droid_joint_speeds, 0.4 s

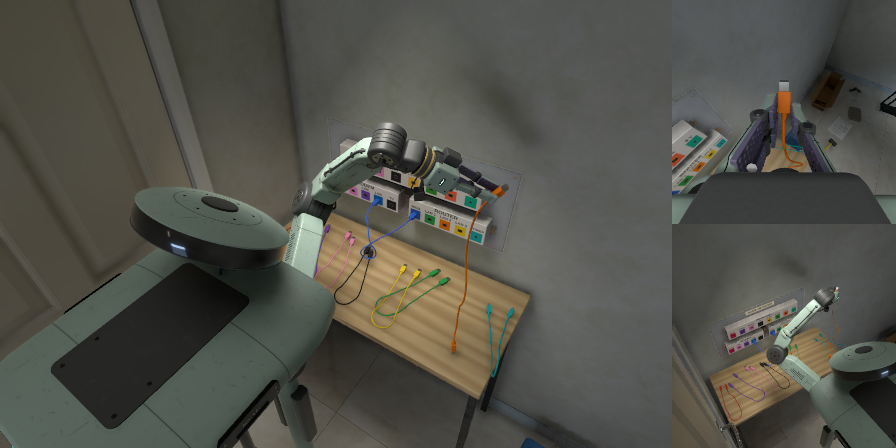R joints -28 107 34 105 -94 -84 -32, 617 -284 541, 46 -74 -49, -85 -53 2, 15. Torso joints 587. Base. Camera -167 -499 1123, 59 48 -65, 59 -81 -6

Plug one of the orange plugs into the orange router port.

[-0.20, 0.06, 0.33, 0.18, 0.01, -0.38, -0.58, 1.00, 0.001, 0.000, 0.000, 0.000]
